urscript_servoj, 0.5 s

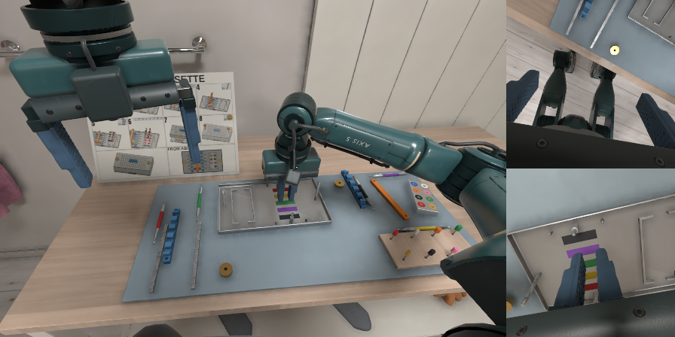R joints 62 50 -60 110 -105 102 -113, 434 -233 907, 0 0 -100, 24 97 1, 14. L joints 121 19 -87 101 -58 96 -96, 352 17 1140, 0 0 -100, 0 -100 0, 110. Torso joints 373. Base. Camera 109 -30 1310, 71 -27 -65, -35 -94 0
servoj([1.0762, 0.8808, -1.0528, 1.9125, -1.8240, 1.7785, -1.9725]) # right
rq_move(223) # right
servoj([2.1148, 0.3301, -1.5251, 1.7595, -1.0199, 1.6817, -1.6694]) # left
rq_move(0) # left
set_torso([0.373])
set_base([0.000, 0.000, 0.0000])

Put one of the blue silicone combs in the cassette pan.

servoj([0.9495, 1.3227, -0.9632, 1.9974, -1.7028, 1.6278, -2.2507]) # right
rq_move(195) # right
